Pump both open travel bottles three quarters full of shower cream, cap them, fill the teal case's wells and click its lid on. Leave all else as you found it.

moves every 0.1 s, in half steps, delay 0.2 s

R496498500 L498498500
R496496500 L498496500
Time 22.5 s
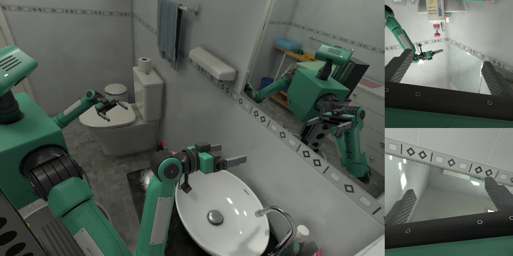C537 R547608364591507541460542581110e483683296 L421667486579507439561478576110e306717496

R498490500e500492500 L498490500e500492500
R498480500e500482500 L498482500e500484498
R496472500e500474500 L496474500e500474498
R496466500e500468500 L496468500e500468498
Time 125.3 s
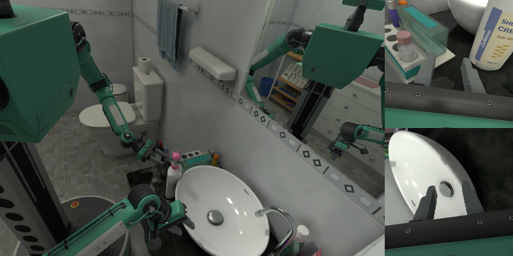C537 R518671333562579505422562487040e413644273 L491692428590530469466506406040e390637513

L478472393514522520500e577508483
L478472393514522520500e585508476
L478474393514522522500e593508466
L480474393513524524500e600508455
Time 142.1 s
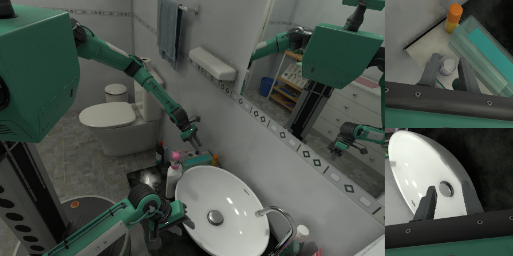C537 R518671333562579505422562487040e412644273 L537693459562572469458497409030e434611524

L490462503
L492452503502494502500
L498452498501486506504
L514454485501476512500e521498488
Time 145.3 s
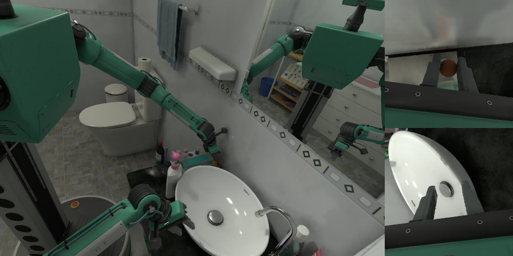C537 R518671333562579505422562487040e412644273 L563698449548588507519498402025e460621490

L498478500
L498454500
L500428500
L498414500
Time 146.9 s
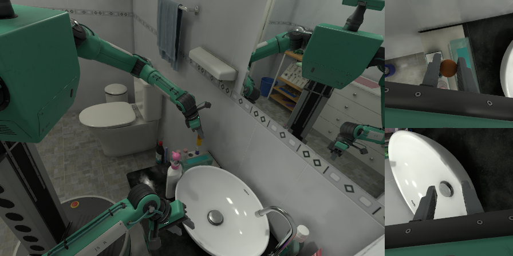C537 R518671333562579505422562487040e412644273 L535668455549587500506497400025e443609519

L490556501
L496554500
L498548500
L496540500
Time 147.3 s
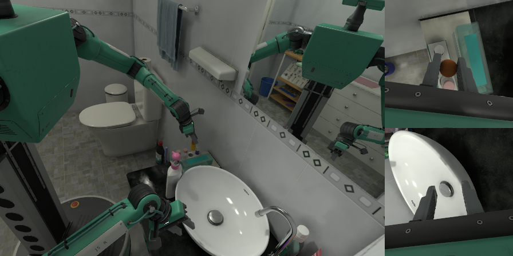C537 R518671333562579505422562487040e412644273 L530679455549587500505497400025e438613521

L498522500
L498506500
L498498500
hold
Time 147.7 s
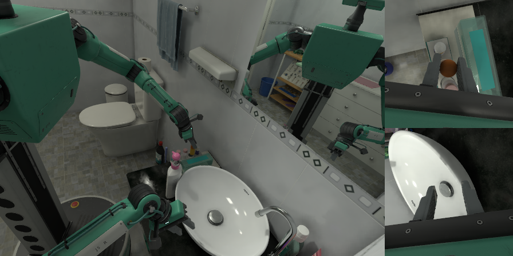C537 R518671333562579505422562487040e412644273 L530686456549587500505497400025e437616519

L496500500
L492506501
L488514503
L490520503
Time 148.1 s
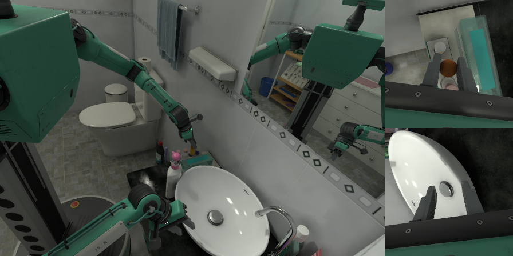C537 R518671333562579505422562487040e412644273 L530686455549587500505497400025e437616519

L496524502e503504494
L498526500
L498528500
L498528500
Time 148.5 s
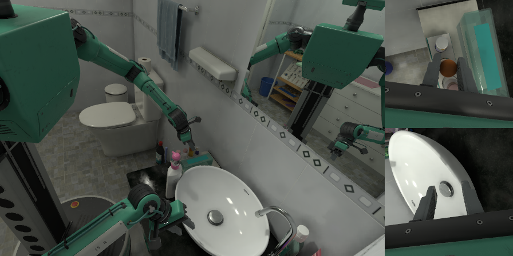C537 R518671333562579505422562487040e412644273 L529691456549587499505497400025e436617518

L498524500500500500512
L498514500
L498502500
hold
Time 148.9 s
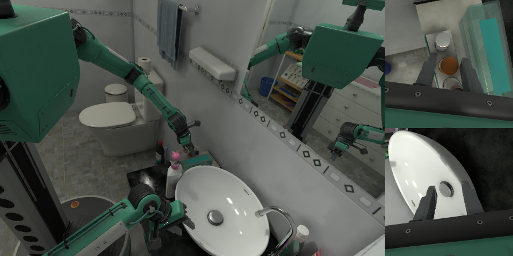C537 R518671333562579505422562487040e412644273 L528697456549587499505496400037e436619517

hold
hold
hold
L494480499
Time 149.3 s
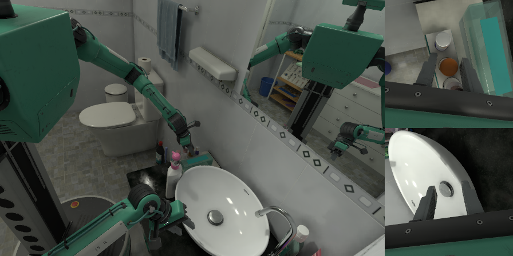C537 R518671333562579505422562487040e412644273 L528697456549587499505496400037e436620516

L488460499500498500503
L489446493500492500500
L494444481500484502519
L506446462502472504500
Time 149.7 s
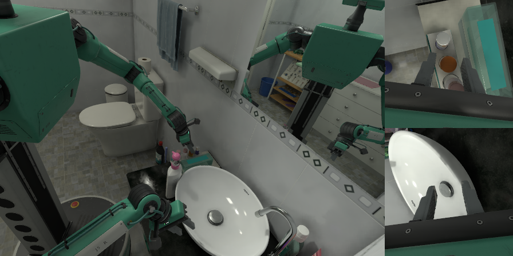C537 R518671333562579505422562487040e412644273 L527692456549587500506496400040e435618518

L519454444502464504507e553520444
L528472435502462504500
L531492437502464502500
L528512453502472500500
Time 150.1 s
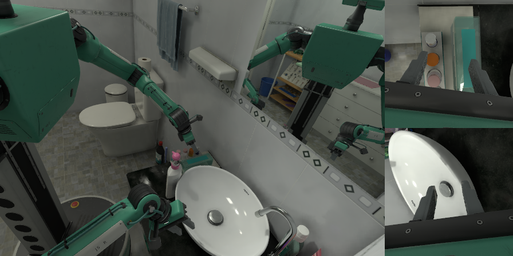C537 R518671333562579505422562487040e412644273 L530681446545588512530498405066e444621509

L522520468502480500500
L510514487
hold
hold
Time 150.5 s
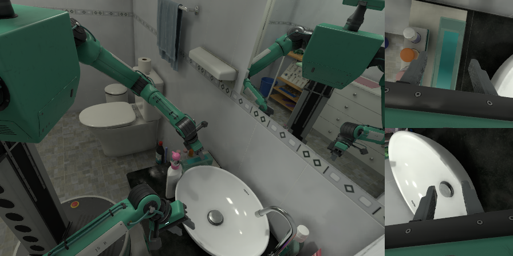C537 R518671333562579505422562487040e412644273 L535684438542589519544499410066e449626498

L498498500
L500502500
L504518502
L509536507
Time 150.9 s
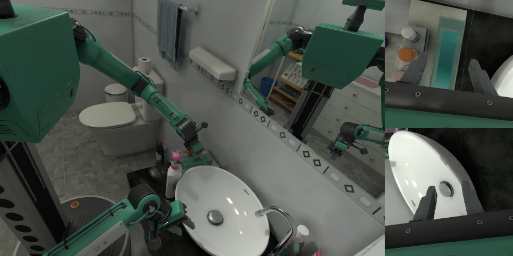C537 R518671333562579505422562487040e412644273 L535684438542589519544499410066e450626497

L513548512
L515552512
L513548508e506506485
L507538505
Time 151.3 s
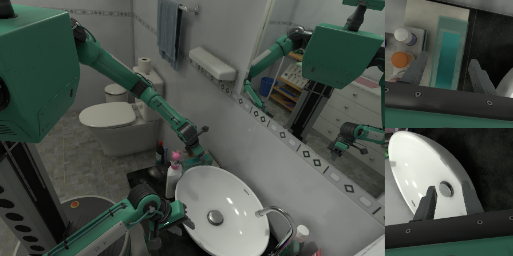C537 R518671333562579505422562487040e412644273 L538692440542589520544499410066e450628495

L504520502
hold
hold
L498498502500500500480
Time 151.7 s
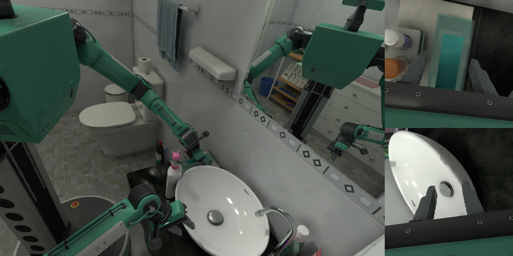C537 R518671333562579505422562487040e412644273 L540700441542589519544499410066e450629493

hold
hold
hold
hold
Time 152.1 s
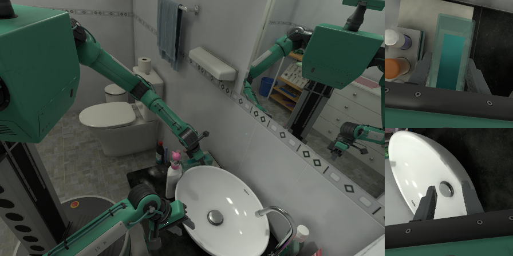C537 R518671333562579505422562487040e412644273 L540700441542589519544499410051e450629493

L498498500500500500492
hold
hold
L498476500
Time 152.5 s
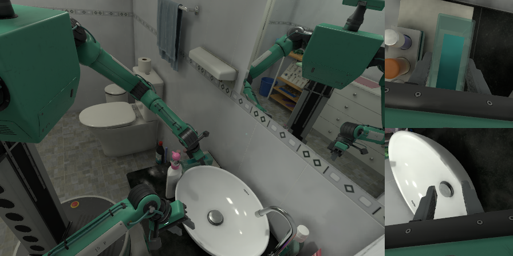C537 R518671333562579505422562487040e412644273 L540700441542589519544499410051e450629493

L498452500
L497428506
L491416511
L477410527500500498500e494468550
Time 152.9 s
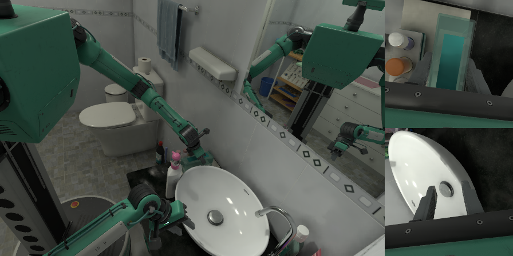C537 R518671333562579505422562487040e412644273 L539693441542589519544499410051e450628494

L464414546
L452424563
L447438570500500500500
L448464566
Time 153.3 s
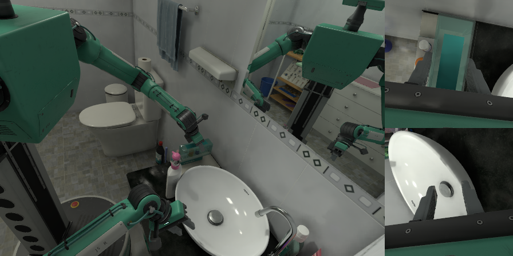C537 R518672333562579505422562487040e412644273 L534676448543588519544498410051e448622504

L453490559
L463512544
L474522531
L486516515
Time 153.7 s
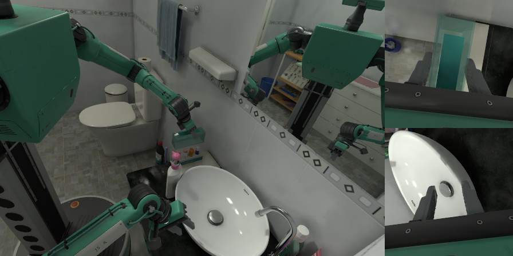C537 R518671333562579505422562487040e412644273 L524670461543588519543498410051e438616518

L495506505
Le504494500
hold
hold
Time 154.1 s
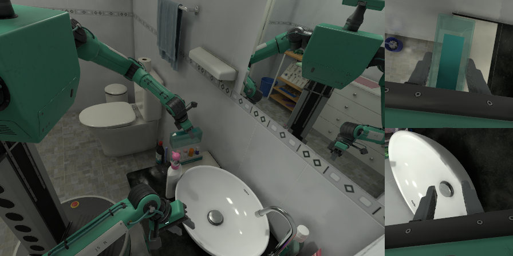C537 R518671333562579505422562487040e412644273 L522673464543588519544498410051e434616521

hold
hold
L496512500
L494526499
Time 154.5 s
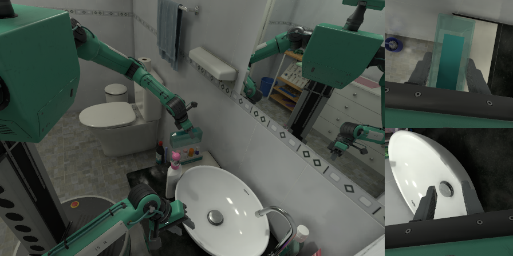C537 R518671333562579505422562487040e412644273 L522673464543588519544498410051e435615521

L492540501
L492544501
L490552499
L496548498
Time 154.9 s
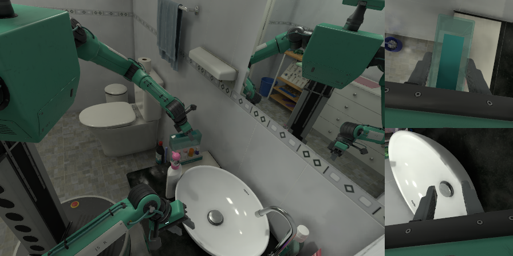C537 R518671333562579505422562487040e412644273 L521680464542589519544498410052e433617520

L498538498
L496546498
L500528498
hold
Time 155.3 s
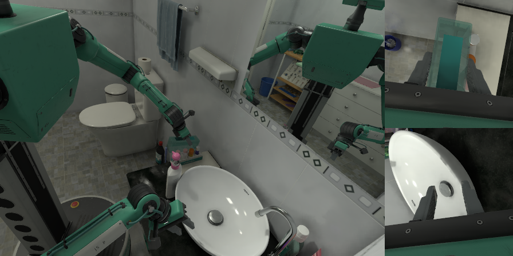C537 R518671333562578505423562487040e412644273 L521687464543588519544498410052e432619519

hold
hold
L498518498
L498518498500500502500
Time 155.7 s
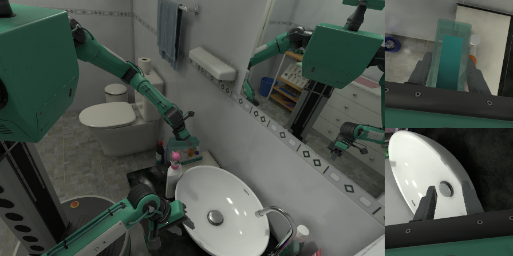C537 R518671333562578505423562487040e413644274 L521688464544588519543498410052e432620518

L498514498
L498498500502500498500e504496502
L500480502505500493500e501492508
L502454504508500485500e497488512
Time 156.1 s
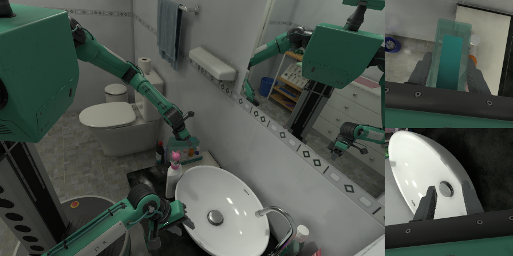C537 R518671333562579505422562487040e413644274 L521688464544587520543498410051e432620518

L502434502510500479500e495488511
L504432498511498475500e497492508
L511442491511498477500
L521462478508500485500
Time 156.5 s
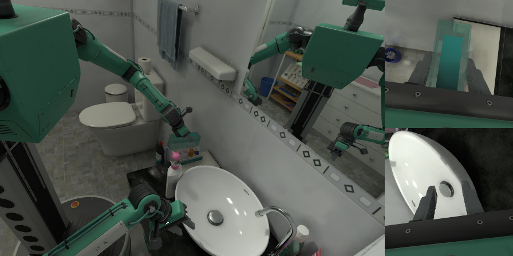C537 R518671333562579505422562487040e412644273 L521679465554581524543499410051e431618520

L526482465505500491500
L527496461
L520500466
L510498481
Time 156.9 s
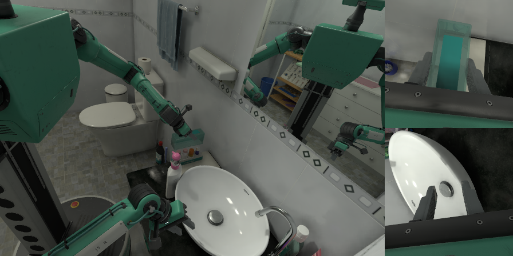C537 R518671333562579505422562487040e412644273 L526672460561573529544499410051e434620518

hold
hold
hold
hold
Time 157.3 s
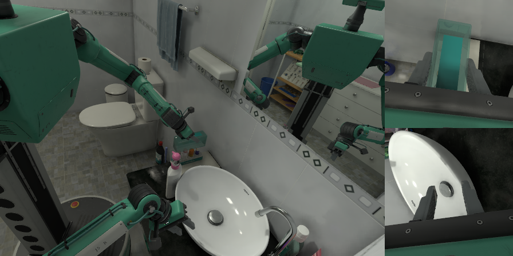C537 R518671333562579505422562487040e412644273 L528672457562573529544499410051e437622514

L498514500502500498500
L498528500
L496540500502500496500
L498542500e499512488
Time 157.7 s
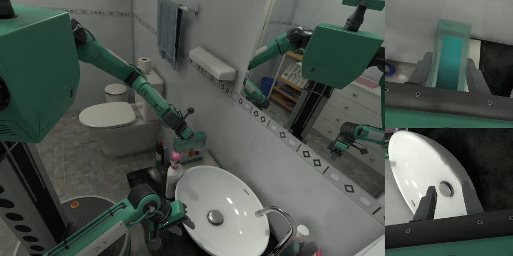C537 R518671333562579505422562487040e412644273 L528675457562573529544499410051e437622514

L496546500502500498500
L498544500
L496540500
L498532500
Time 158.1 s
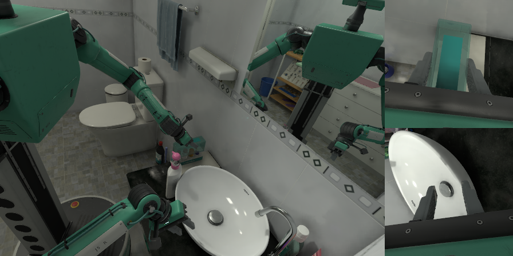C537 R518671333562579505422562487040e412644273 L528684457563571530544500410051e436625511

L498516500
L498504500
hold
hold
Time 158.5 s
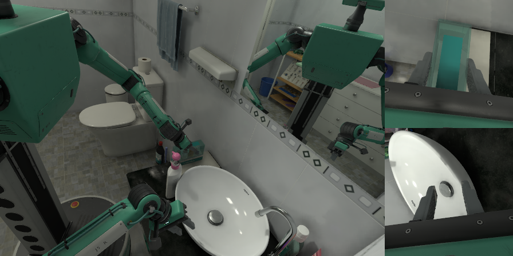C537 R518671333562579505422562487040e412644273 L528689457563571530544500410051e435628509

hold
L498500500
L496502502
L496506502
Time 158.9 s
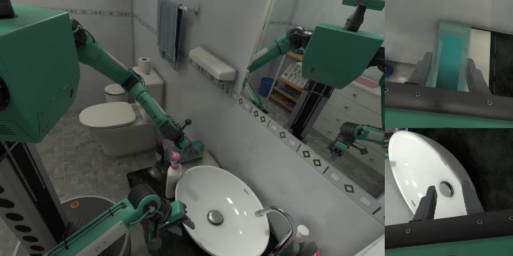C537 R518671333562579505422562487040e412644273 L528689457563571530544500410051e435628509

L498508502
L498510500
L498510500
L498510500
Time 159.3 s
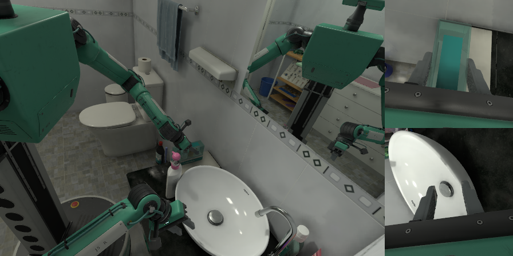C537 R518671333562579505422562487040e412644273 L528691457563571530544499410051e434628509

L498510500
L498510500
L498512500
L498516500
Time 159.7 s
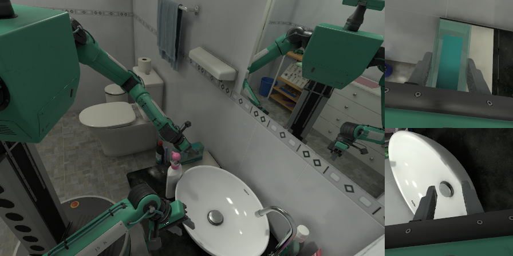C537 R518671333562579505422562487040e412644273 L528693457563571531544500410051e434629508

L496520502
L496524502e502502496
L496528502
L496532502
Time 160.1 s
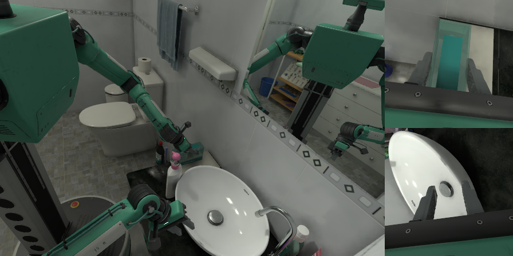C537 R518671332562578505423562487040e412644273 L528694457563571531544500410051e434629508

L500500502
L498500502
hold
hold
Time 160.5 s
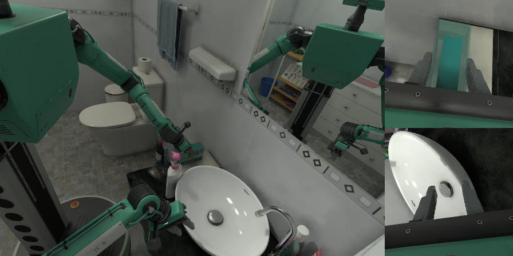C537 R518672332562579505422562487040e413644273 L528693457564571531544499410051e435629508

hold
hold
L496500502500500502517
hold
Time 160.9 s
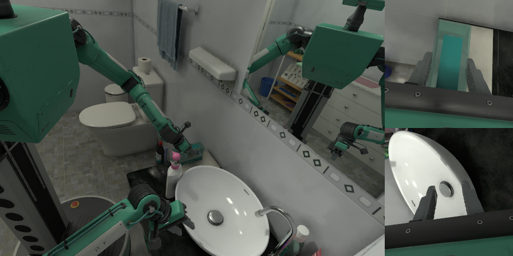C537 R518671333562579505422562487040e413644273 L528694457564570531544499410051e435629508

hold
L498498500
L498494500
L498478500
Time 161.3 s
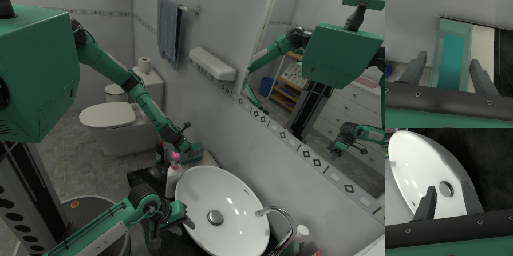C537 R518671333562579505422562487040e412644273 L528694457563571530544500410068e434629508

L494458501500502502500
L479450504500506502500
L459450507500512504500
L432454512497520506500e464454564
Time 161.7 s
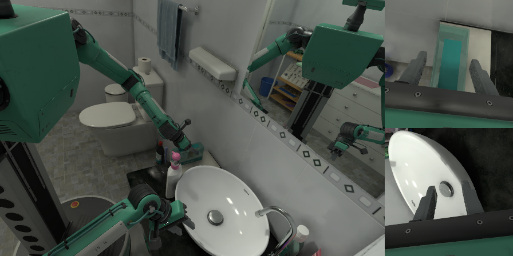C537 R518671333562579505422562487040e412644273 L527688457563572530543500410068e434627510

L409458518497526508500e451440577
L397462520499530508500e440432580
L395464520499532508500e439428575
L395464518499532510500
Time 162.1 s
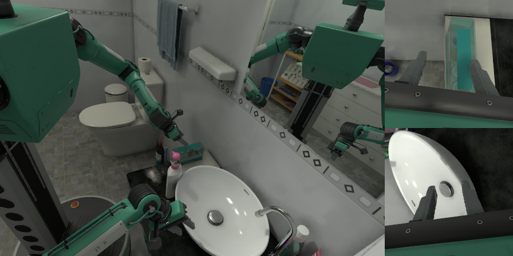C537 R518671333562579505422562487040e412644273 L512679460564575519529500404068e427619522

L401466519499530510500
L422472515499524508500
L445482510499516506500
L471490503500508502500
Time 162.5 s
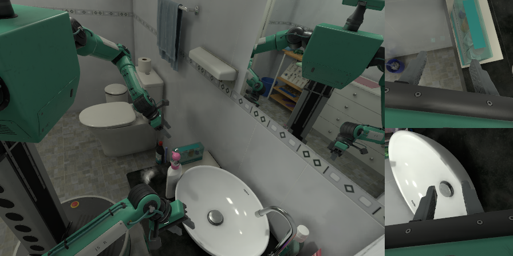C537 R518671333562579505422562487040e412644273 L491672464562579505507501400068e414603537

L488496501
hold
hold
hold
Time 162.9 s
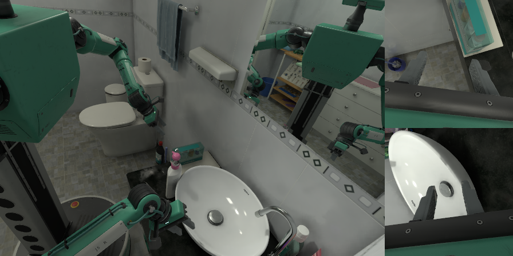C537 R518671333562579505422562487040e413644273 L486671465561580502502501400068e409596541

hold
hold
hold
hold
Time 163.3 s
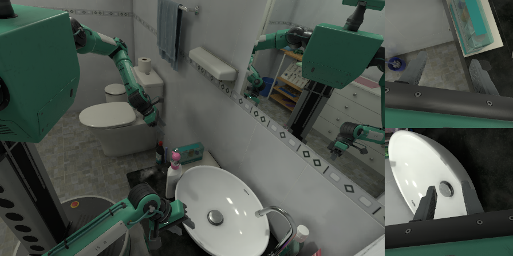C537 R518671333562579505422562487040e413644273 L486671465561580502502501400068e409596541

hold
hold
hold
hold
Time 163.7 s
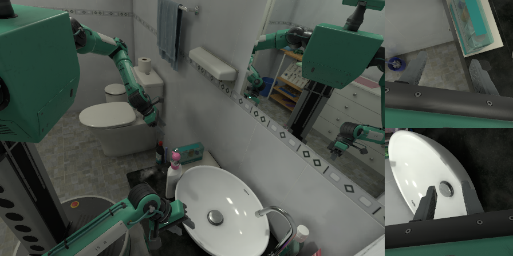C537 R518671333562579505422562487040e413644273 L486671465561580502502501400068e409596541

hold
hold
hold
hold
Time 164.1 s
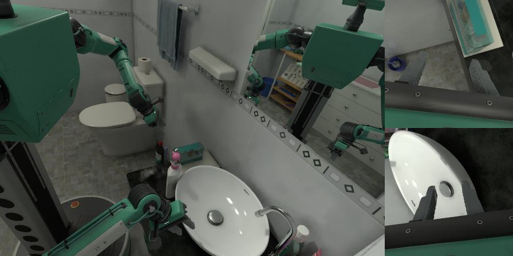C537 R518671333562579505422562487040e413644273 L486671465561580502502501400068e409596541

done
